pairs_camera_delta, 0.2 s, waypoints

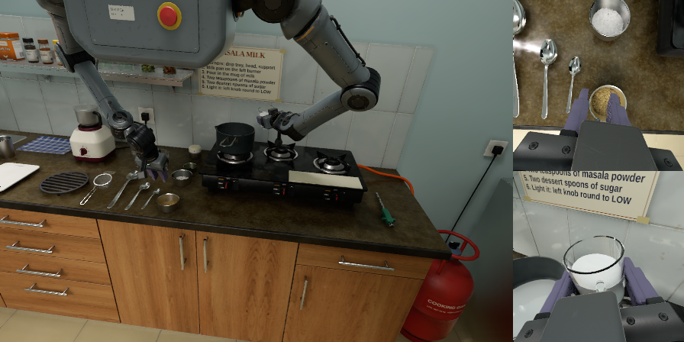R 47 -235 1305, -29 -28 92, 93 -31 19, 69. L -361 22 1117, 3 59 80, 98 15 -15, 30. Base. Camera 693, 6 -88 -47

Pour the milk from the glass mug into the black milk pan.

R: position x=-15 y=-5 z=+4 rotation rx=+2.8 ry=+4.2 rz=-7.4 grip=-10 | L: position x=-42 y=+39 z=-4 rotation rx=-0.7 ry=+0.4 rz=+0.2 | base forward=+0 left=+0 turn_left=+0.0
